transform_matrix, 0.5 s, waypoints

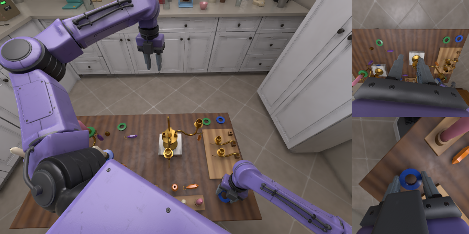R 278 -128 49, -24 0 -97, 2 100 0, 55. L 521 361 405, -1 0 -100, 34 -94 0, 35. Base. Head 29 54. Camera 114 35 747, 51 28 -81, 48 -88 0
right matrix: -0.969 0.020 -0.245 0.278 0.020 1.000 0.003 -0.128 0.245 -0.002 -0.970 0.049; gripper: 0.055
left matrix: 0.941 0.339 -0.007 0.521 0.339 -0.941 -0.004 0.361 -0.008 0.002 -1.000 0.405; gripper: 0.035
base: 0.000 0.000 0.000
head: 0.498 0.948

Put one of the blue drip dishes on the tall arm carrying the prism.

right matrix: -0.777 0.591 -0.216 0.345 0.573 0.807 0.144 -0.040 0.260 -0.012 -0.966 0.192; gripper: 0.045
left matrix: 0.941 0.339 -0.006 0.521 0.339 -0.941 -0.005 0.362 -0.008 0.002 -1.000 0.405
head: 0.497 0.948
